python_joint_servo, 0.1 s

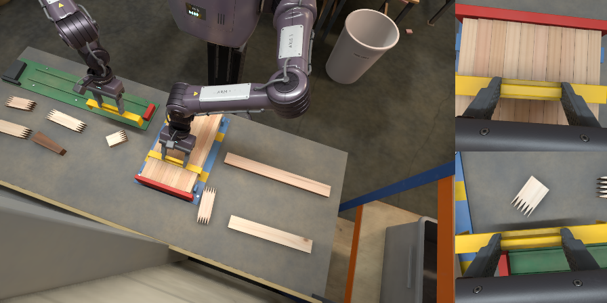R joints 111 67 -124 129 -66 -15 -32, 410 -265 154, 24 1 -97, 0 -100 -1, 69. L joints 88 16 -113 100 -60 -32 -9, 496 3 89, 45 -5 -89, -1 -100 5, 69. Torso joints 797. Base. Camera 745 231 933, -38 -7 -92, -32 94 6
right.servo_j([1.935, 1.174, -2.162, 2.244, -1.153, -0.259, -0.567])
right.gripper.move(0.069)
left.servo_j([1.545, 0.274, -1.968, 1.742, -1.053, -0.554, -0.155])
left.gripper.move(0.069)
torso.move(0.797)
base.move(0.000, 0.000, 0.000)

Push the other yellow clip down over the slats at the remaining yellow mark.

right.servo_j([1.936, 1.182, -2.163, 2.246, -1.153, -0.259, -0.572])
right.gripper.move(0.059)
left.servo_j([1.539, 0.225, -1.959, 1.697, -1.122, -0.529, -0.124])
left.gripper.move(0.059)
base.move(0.000, 0.000, 0.001)
